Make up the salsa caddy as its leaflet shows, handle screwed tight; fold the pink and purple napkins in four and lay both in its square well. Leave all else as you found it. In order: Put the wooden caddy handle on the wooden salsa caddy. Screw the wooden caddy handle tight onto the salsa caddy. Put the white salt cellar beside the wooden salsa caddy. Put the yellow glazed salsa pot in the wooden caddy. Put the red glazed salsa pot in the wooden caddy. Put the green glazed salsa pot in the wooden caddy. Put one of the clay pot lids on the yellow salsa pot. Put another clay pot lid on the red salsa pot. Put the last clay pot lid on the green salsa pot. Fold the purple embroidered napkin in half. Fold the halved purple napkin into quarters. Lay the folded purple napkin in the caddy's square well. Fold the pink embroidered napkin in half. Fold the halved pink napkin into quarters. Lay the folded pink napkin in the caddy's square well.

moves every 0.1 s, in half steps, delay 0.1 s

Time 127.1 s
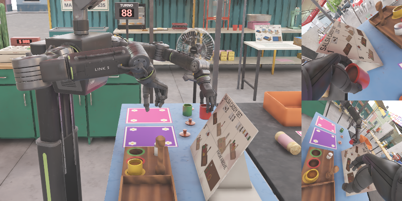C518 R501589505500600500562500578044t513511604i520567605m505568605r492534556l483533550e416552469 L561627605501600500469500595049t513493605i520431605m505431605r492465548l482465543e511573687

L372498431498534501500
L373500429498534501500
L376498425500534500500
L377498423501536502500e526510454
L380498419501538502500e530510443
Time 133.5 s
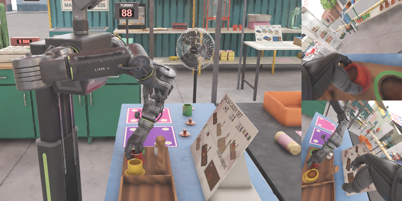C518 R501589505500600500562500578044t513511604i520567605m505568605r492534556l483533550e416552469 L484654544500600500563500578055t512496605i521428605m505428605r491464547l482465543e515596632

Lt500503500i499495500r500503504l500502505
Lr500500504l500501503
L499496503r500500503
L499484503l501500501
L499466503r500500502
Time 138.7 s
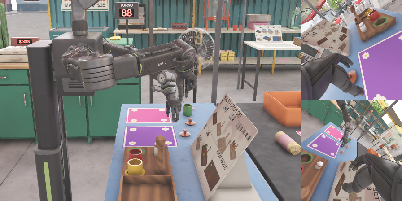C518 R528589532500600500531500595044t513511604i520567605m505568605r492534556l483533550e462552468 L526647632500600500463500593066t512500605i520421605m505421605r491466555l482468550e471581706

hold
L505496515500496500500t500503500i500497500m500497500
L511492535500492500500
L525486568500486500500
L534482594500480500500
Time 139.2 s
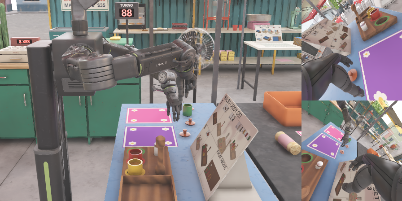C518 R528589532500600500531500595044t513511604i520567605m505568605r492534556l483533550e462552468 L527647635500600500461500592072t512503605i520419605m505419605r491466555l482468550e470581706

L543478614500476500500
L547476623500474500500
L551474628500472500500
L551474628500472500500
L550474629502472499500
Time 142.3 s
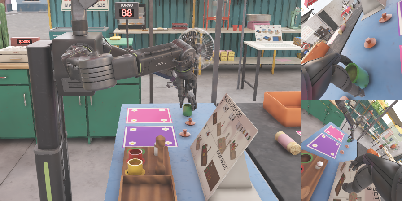C518 R528589532500600500531500595044t513511604i520567605m505568605r492534556l483533550e461552468 L554657699500600500422500563069t512502605i520420605m505420605r491466555l482468550e469585705

Lt500490500i500511500m500511500
Lt500491500i500504500m500505500
Lt500501500i500499500m501500500
Lt501494500i500502500m500503500
Lt501486499i499507500m500507499r500500498l501499498
L499496498t501480498i499510499m500510498
L499480498m500510498r500500498
L499460498t501480497i499511499m500511498r500500498l501500498
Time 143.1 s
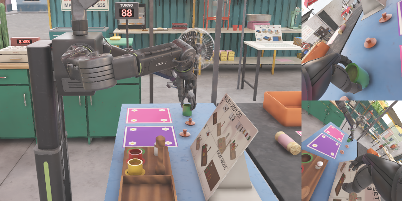C518 R528589532500600500531500595044t513511604i520567605m505568605r492534556l483533550e462552468 L554657699500600500422500563049t513492605i520430605m505430605r492466553l482467548e469585705

L496430495500502500500r500500498
L489408485500506500500r500500498l500500498
L475408458500514500500r500500498l500500498
L460422428500524500500
L445448399498534501500r500500498l500500498
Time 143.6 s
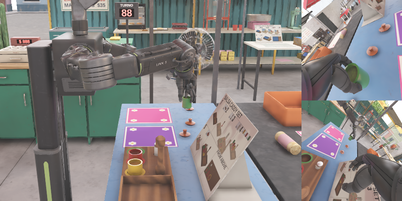C518 R528589532500600500531500595044t513511604i520567605m505568605r492534556l483533550e461552468 L552643695500600501425500566049t513492605i520431605m505431605r492466550l482467545e466579710

L437470381498540501500e480480515
L434484374498542501500
L431490371498544501500i500510499r500499498l500499499
L431492371498544501500
L431492371498544501500
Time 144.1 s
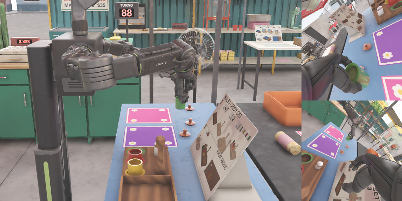C518 R528589532500600500531500595044t513511604i520567605m505568605r492534556l483533550e462552468 L539638671500600501446500584049t513492605i520431605m505431605r492465548l482466543e460575713

L431492371498544501500
L431492371498544501500
L431492371498544501500e533510481
L431492371498544501500e542510475
L430492369498544501500
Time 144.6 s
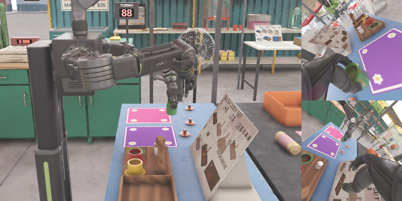C518 R528589532500600500531500595044t513511604i520567605m505568605r492534556l483533550e462552468 L526637645500600500474500597049t513492605i521431605m505431605r492465547l482466543e463576712

L431492371498544501500
L431492371498542501500
L432492373500542500500
L432492373500542500500e571520438
L432490373500544500500e575520428
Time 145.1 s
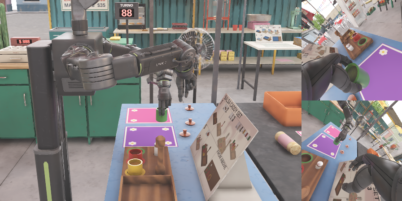C518 R528589532500600500531500595044t513511604i520567605m505568605r492534556l483533550e462552468 L512635619500600500505500600049t513492605i521431605m505431605r492465547l482466543e474580704

L432490375498544501500e575520417
L432490375498544501500e573522407
L432492375498542501500e571520397
L432492375500542500500
L432490375498542501500
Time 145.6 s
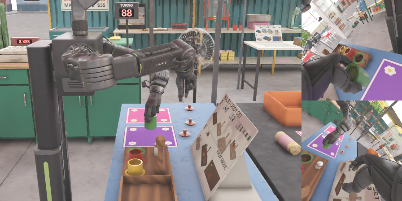C518 R528589532500600500531500595044t513511604i520567605m505568605r492534556l483533550e462552468 L498634592500600500535500594049t513492605i521431605m505431605r492465547l482466543e489584687

L433492376498542501500
L438506387498538501500
L446524406499532498500
L460542434497522499500
L476556460497514499500
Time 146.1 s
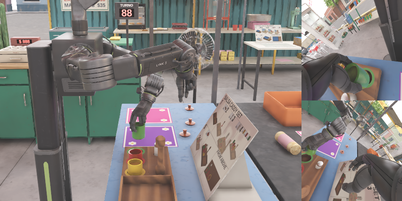C518 R528589532500600500531500595044t513511604i520567605m505568605r492534556l483533550e462552468 L486636569500600501559500581049t513492605i521431605m505431605r492465547l482466543e499588661

L488560483
L494552496e492522486
L496534502
hold
hold
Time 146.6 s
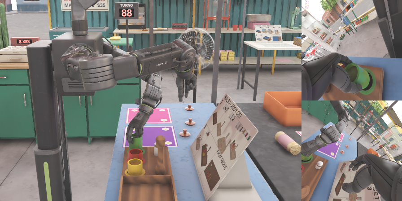C518 R528589532500600500531500595044t513511604i520567605m505568605r492534556l483533550e462552468 L483646565500600500563500578049t513492605i521431605m505431605r492465547l482466543e497594655

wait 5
L497498503
hold
hold
L499498503t502480498i498510499r500499499l500499500
hold
hold
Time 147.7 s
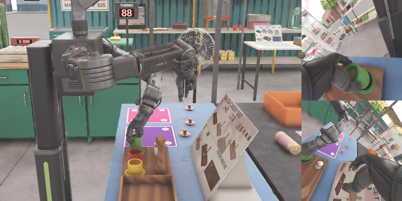C518 R528589532500600500531500595044t513511604i520567605m505568605r492534556l483533550e462552468 L483647565500600500563500578049t513493605i520431605m505431605r492464547l482465543e497594655

hold
L496502502
L496506502
L496510502
L499510503
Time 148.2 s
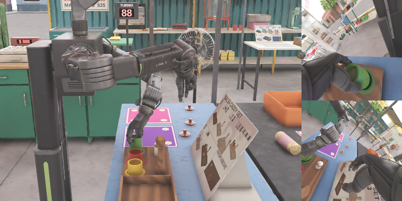C518 R528589532500600500531500595044t513511604i520567605m505568605r492534556l483533550e462552468 L483648565500600500563500578049t513493605i520431605m505431605r492464547l482465543e497594655

L499510503
L499510503
L496512502
L496512502
L498510501t500480497i500510499
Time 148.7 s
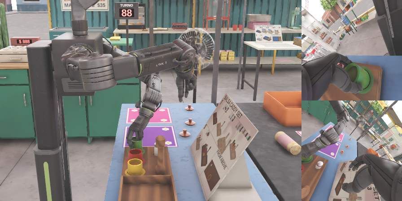C518 R528589532500600500531500595044t513511604i520567605m505568605r492534556l483533550e462552468 L483650565500600500563500578049t513493605i520431605m505431605r492464547l482465543e497596655

L498510501
L498510501
L496512502
L497512503
L497512503
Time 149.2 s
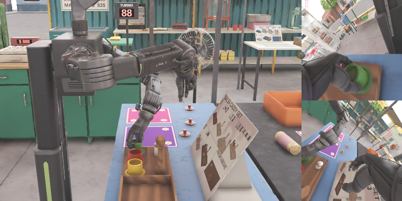C518 R528589532500600500531500595044t513511604i520567605m505568605r492534556l483533550e462552468 L483653565500600500563500578049t513493604i520431605m505431605r492464547l482465543e496597655

L499510503
L498506501
L498502501
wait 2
L499502503t500490500i499505500m500505499
Lt500500501i500500501m500501500
Lt500501500i500499500m500499500
Lt500501500i500498500m500498500
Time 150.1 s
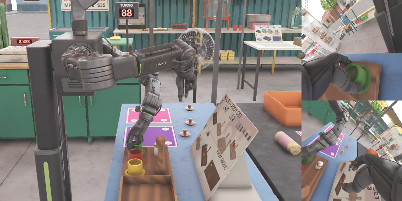C518 R528589532500600500531500595044t513511604i520567605m505568605r492534556l483533550e462552468 L483655565500600500563500578052t512494605i520430606m505430605r492464547l482465543e495598655

Lt500501499i500498499m500498500
Lt500502500i500497500m500497500
Lt500506500i500493500m500493500r500501503l500501502
Lt500505500l501502503
Lr500502506l501502505
Lr500500504l500500503
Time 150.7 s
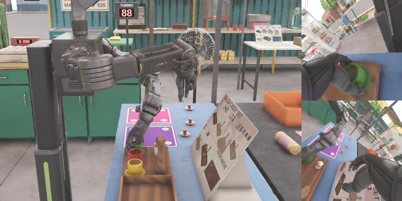C518 R528589532500600500531500595044t513511604i520567605m505568605r492534556l483533550e462552468 L484655565500600500563500578064t512500605i520422606m505423605r492465549l482466545e495598655

L498490501r500500502l500500503
L498474501r500500502
L500446504r500501502
L504418509500498500500r500500502l500500501
L517410530500490500500t500494500i499505500m500506500
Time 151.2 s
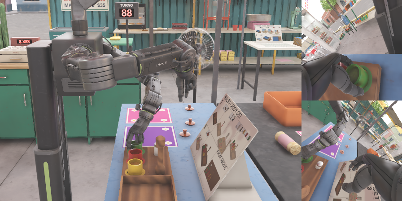C518 R528589532500600500531500595044t513511604i520567605m505568605r492534556l483533550e462552468 L484652565500600500563500578066t512500604i520421606m505422605r492466554l482467549e496597655

L537424560500480500500t500488500i500510500m500511500r500500501e507452567
L558450588500470500500t500488500i500511500m500512500
L571476609501462502500t500490500i500510500m500505500
L579492616501458502500t500496500i500505500m500505500
L580500618500458500500t500497500i500503500
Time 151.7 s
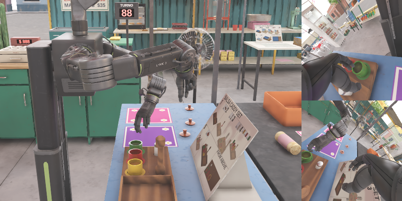C518 R528589532500600500531500595044t513511604i520567605m505568605r492534556l483533550e462552468 L492638577500600499551500586042t513488604i520433606m505433605r492466555l482467550e496588670

L580502618502458499500t500497500i500502500
L580502618502458499500t500499500i500501500
L582502619502458499500e451476578
L581502620500458500500
L582502619500458500500
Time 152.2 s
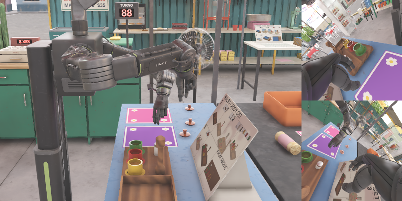C518 R528589532500600500531500595044t513511604i520567605m505568605r492534556l483533550e461552468 L510638601500600500522500597036t513485604i520437606m505436605r492466555l482467550e486585690

L581502620500458500500
L581502620502458499500
L581500620502458499500
L582502619502458499500
L582502619502458499500e480486520
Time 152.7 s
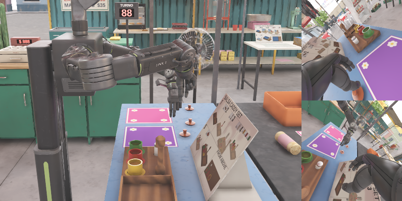C518 R528589532500600500531500595044t513511604i520567605m505568605r492534556l483533550e461552468 L527639626500600500492500600036t513485604i520437606m505436605r492466555l482467550e477581701

L582502617502458499500e487486515
L580502618502458499500
L578508614501460497500
L573516608501462497500
L560532587501468497500
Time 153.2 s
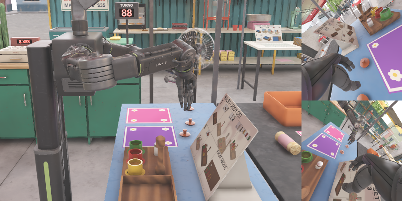C518 R528589532500600500531500595044t513511604i520567605m505568605r492534556l483533550e461552468 L545639650499600500463500593036t513485604i520437606m505436605r492466555l482467550e474580704

L542548562502476499500
L524558535
L511558515
L502546504
hold
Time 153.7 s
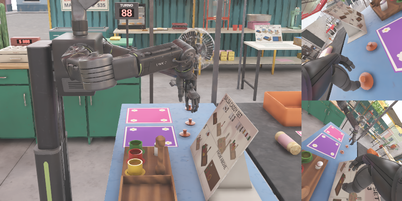C518 R528589532500600500531500595044t513511604i520567605m505568605r492534556l483533550e461552468 L554649663500600500449500586036t513485604i520437606m505436605r492466555l482467550e475584701

hold
hold
hold
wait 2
L499498498
L498498496
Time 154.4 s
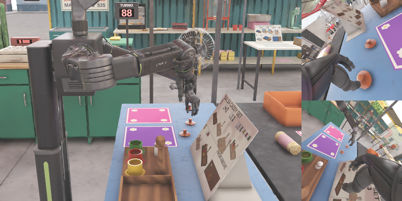C518 R528589532500600500531500595044t513511604i520567605m505568605r492534556l483533550e461552468 L554652663500600500449500586036t513485604i520437606m505436605r492466555l482467550e475586700

L498498496500498500500
hold
hold
hold
L496510502
L496522502
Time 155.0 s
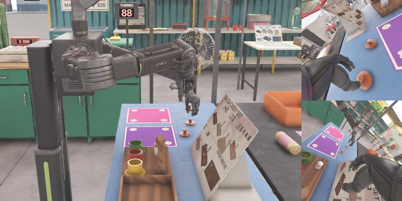C518 R528589532500600500531500595044t513511604i520567605m505568605r492534556l483533550e461552468 L554652663500600500448500585036t513485604i520437606m505436605r492466555l482467550e476585700

L498538501
L498548501e511520480
L498548501
L497540499
L496524502
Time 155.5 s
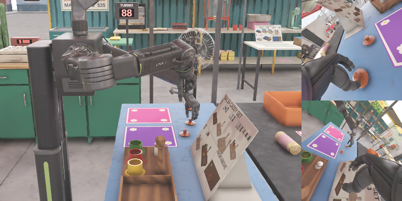C518 R528589532500600500531500595044t513511604i520567605m505568605r492534556l483533550e462552468 L554659663500600500448500586036t513485604i520437606m505436605r492466555l482467550e477589698

L497510499
hold
Lt500498500i500504500m500503500
Lt500495500i500506500m500505500
Li500506500m500505500
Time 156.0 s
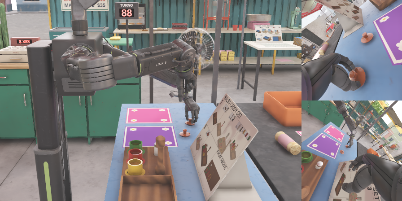C518 R528589532500600500531500595044t513511604i520567605m505568605r492534556l483533550e461552468 L554663663500600500448500585035t513485604i520437606m505437605r492466555l482467550e477590697

Lt500495500i500506500m500505500
Lt500496500i500506500m500505500
Lt500496500i500506500m500505500
Lt500495500i500506500m500505500
Lt500495500i500506500m500505500
